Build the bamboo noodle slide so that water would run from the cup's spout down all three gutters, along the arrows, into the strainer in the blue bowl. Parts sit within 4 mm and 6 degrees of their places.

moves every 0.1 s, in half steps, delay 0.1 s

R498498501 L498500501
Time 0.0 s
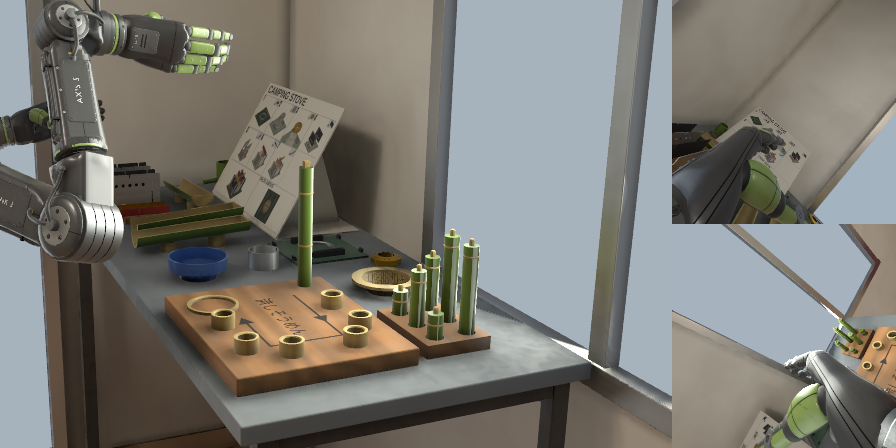C515 R440531642535501594592521466096t515488623i521606624m504606625r487607622l472604602e411592572 L374582731595501469470526408096t515512623i521394624m504394625r487393622l472396602e278650737

R506506513499498496500
R515516532497494487500
R526530552496490480500
R535538562493488474500
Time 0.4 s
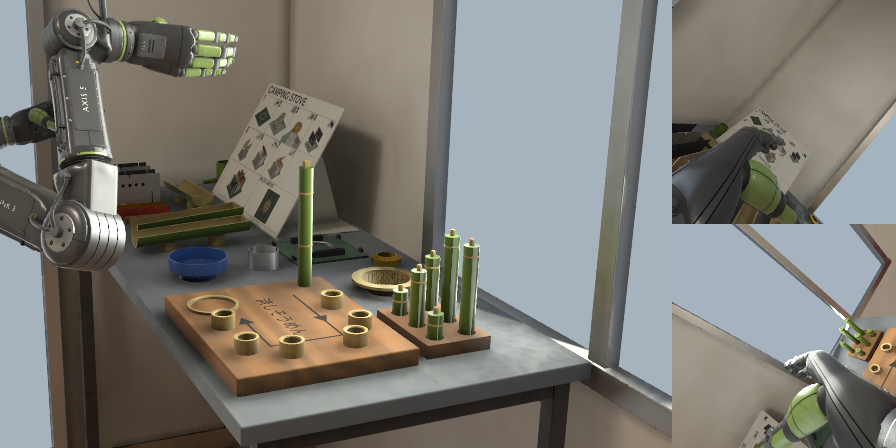C515 R442534646532501595594515469096t515488623i521606624m504606625r487607622l472604602e411596573 L374582731595501469470526408096t515512623i521394624m504394625r487393622l472396602e278650737

R540544571494486471500 L500498503
R541544575492484472500
R543546577489484475500
R541546578489484478500e498516507
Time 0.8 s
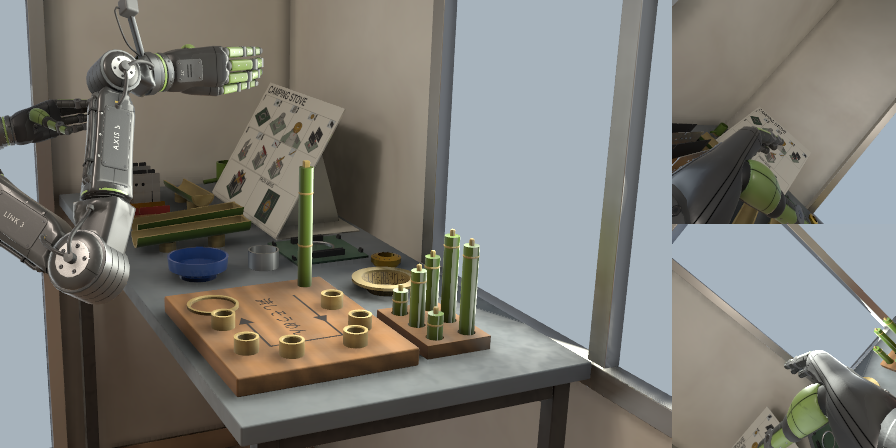C515 R451544662521501598598494479096t515488623i521606624m504606625r487607622l472604602e411608578 L374582731595501469470526408096t515512623i521394624m504394625r487393622l472396602e278650738

R542546580486484483500
R543546577483484486500
R543542577479486491500
R543542577475488498500
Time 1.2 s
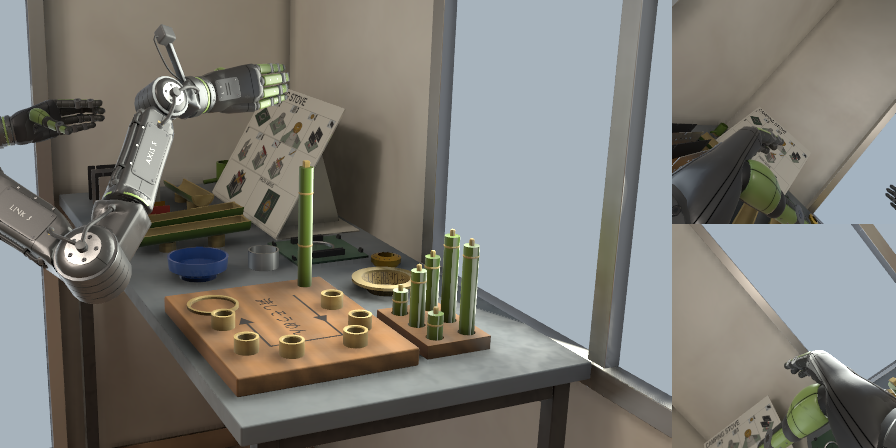C515 R461556679509511599598480493096t515488623i521606624m504606625r487607622l472604602e412608580 L374582731595501469470526408096t515512623i521394624m504394625r487393622l472396602e279650738

R543538574470488502500
R540536571467490505500
R535532568466490506500
R531528563466490506500
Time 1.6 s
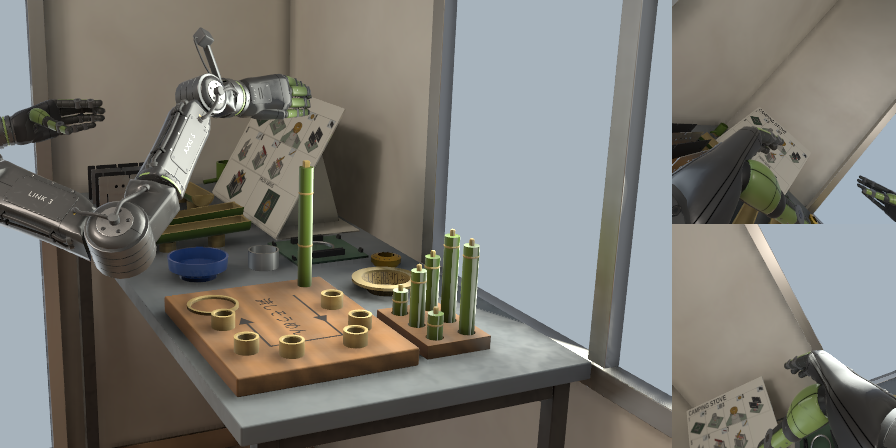C515 R470566695500533595598482506096t515488623i521606624m504606625r487607622l472604602e420602591 L374582731595501469470526408096t515512623i521394624m504394625r487393622l472396602e279650738

R528524557466492506500
R527524553466492506500
R525522550468492506500
R522520547470492505500
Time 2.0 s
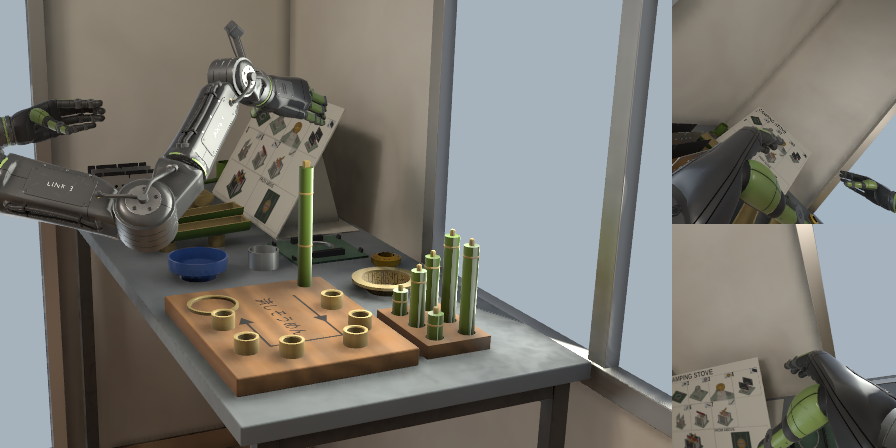C515 R477573707491555583598490518096t515488623i521606624m504606625r487607622l472604602e426598609 L374582731595501469470526408096t515512623i521394624m504394625r487393622l472396602e279650738

R520516541471492504500
R517514535474492504500
R514510528480494501500
R508506522484496500500
